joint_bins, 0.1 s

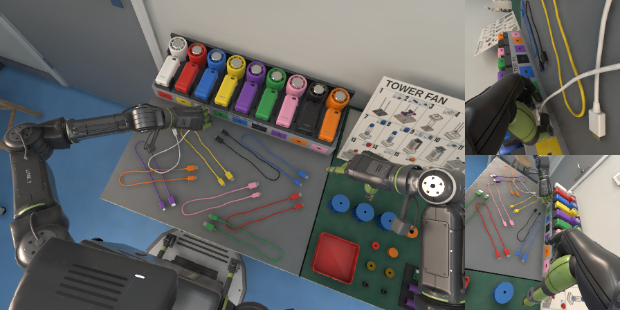R joints 116 74 -99 91 128 -83 -54, 429 -348 221, 0 1 -100, 29 96 1, 72, tips 15 -12 123, 15 106 124, 6 44 75, -10 40 66, -21 39 60. L joints 68 51 -85 105 56 -27 -40, 555 120 25, 73 0 -69, 0 100 0, 11, tips 17 -28 107, 17 -66 108, 7 -43 75, -10 -41 65, -21 -39 59. Torso joints 336. Base. Camera 167 -133 951, 30 10 -95, 35 -94 1

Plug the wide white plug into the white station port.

128 128 128 128 128 128 128 190 128 128 128 128 128 128 128 128 128 128 128 128 128 128 128 128 128 128 127 128 129 127 30 128 128 128 128 128 128 128 128 128 128 128 128 128 128 128 128 128 128 128
